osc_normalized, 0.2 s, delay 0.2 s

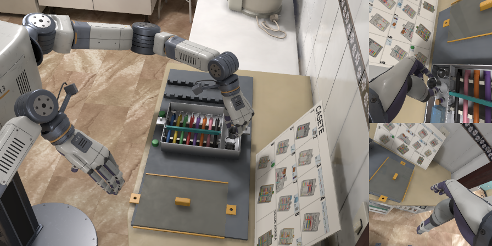R 450 -149 268, 0 0 -100, 100 0 0, 96, tips 15 -12 123, 21 106 124, 4 106 125, -13 107 122, -28 104 102. L 683 284 84, -4 17 -98, -76 63 14, 15, tips 15 -25 124, 15 -66 125, 7 -43 65, -10 -41 58, -21 -41 52. Base. Camera 840 -688 1078, -22 67 -71, 94 33 2

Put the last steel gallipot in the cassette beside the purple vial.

[0.000, 0.000, 0.000, 0.000, 0.000, 0.000, -1.00, 0.000, 0.000, 0.000, 0.000, 0.000, 0.000, 0.000, 0.000, 0.000, 0.000, 0.000, 0.000, 0.000, 0.000, 0.000, -0.007, 0.001, -0.002, 0.000, 0.000, 0.000, 0.99, 0.000, 0.000, 0.000, 0.000, 0.000, 0.000, 0.000, 0.000, 0.000, 0.000, 0.000, 0.000, 0.000, 0.000, 0.000, 0.000, 0.000, 0.000]
